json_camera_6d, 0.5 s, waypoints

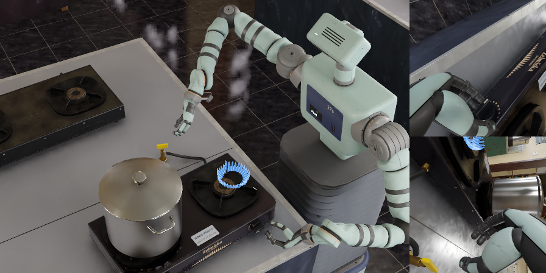R -101 -27 1992, -60 62 50, 7 67 -74, 30, tips 13 18 104, 18 61 105, 4 61 105. L 214 300 1763, -80 -45 39, 23 -84 -50, 30, tips 13 -18 105, 18 -61 105, 3 -61 106. Camera 1524, 1 -73 -69
{"right": {"position": [-0.101, -0.027, 1.992], "rotation": [0.795, 0.413, 0.444, 0.066, 0.668, -0.741], "gripper": 0.030, "thumb": [0.013, 0.018, 0.104], "index": [0.018, 0.061, 0.105], "middle": [0.004, 0.061, 0.105]}, "left": {"position": [0.214, 0.300, 1.763], "rotation": [-0.555, 0.312, -0.771, 0.226, -0.835, -0.501], "gripper": 0.030, "thumb": [0.013, -0.018, 0.105], "index": [0.018, -0.061, 0.105], "middle": [0.003, -0.061, 0.106]}}

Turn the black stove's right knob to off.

{"right": {"position": [-0.116, -0.001, 2.036], "rotation": [0.822, 0.306, 0.480, 0.124, 0.727, -0.675], "gripper": 0.031, "thumb": [0.013, 0.018, 0.104], "index": [0.018, 0.061, 0.105], "middle": [0.004, 0.061, 0.105]}, "left": {"position": [0.215, 0.317, 1.798], "rotation": [-0.472, 0.591, -0.654, 0.023, -0.733, -0.680], "gripper": 0.031, "thumb": [0.013, -0.018, 0.105], "index": [0.018, -0.061, 0.106], "middle": [0.004, -0.061, 0.106]}}
